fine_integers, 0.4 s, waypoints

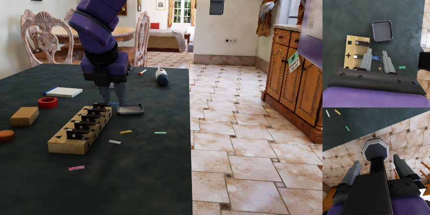R 353 -62 281, 0 0 -100, 0 -100 0, 94. L 578 77 74, 4 -49 -87, -100 -9 1, 27. Camera 318 694 284, 21 -92 -34, -97 -23 2
35313,-6227,28129,-31413,-14,3,9400,57847,7702,7428,20198,-18494,5289,2733

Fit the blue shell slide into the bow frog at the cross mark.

35309,-6245,28125,-31414,-15,5,9400,58921,8228,6167,20795,-18053,5396,2436
